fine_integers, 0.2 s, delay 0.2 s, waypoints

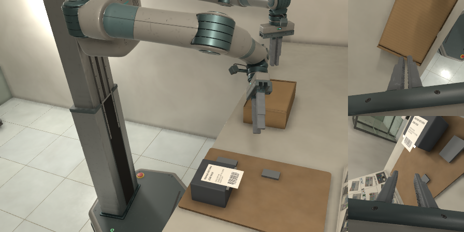R 621 -247 166, 12 -79 -60, -28 55 -78, 40. L 644 225 169, -1 -6 -100, -90 -44 3, 8. Base. Camera 678 -1174 843, -29 78 -55, 96 28 -10
62149,-24732,16588,4832,-27460,13954,4018,64419,22472,16880,26232,-16265,412,799,0,0,0

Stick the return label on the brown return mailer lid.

58858,-32407,13061,-1246,-25815,16681,4018,66055,24959,18357,27477,-13799,477,1299,-5,40,6
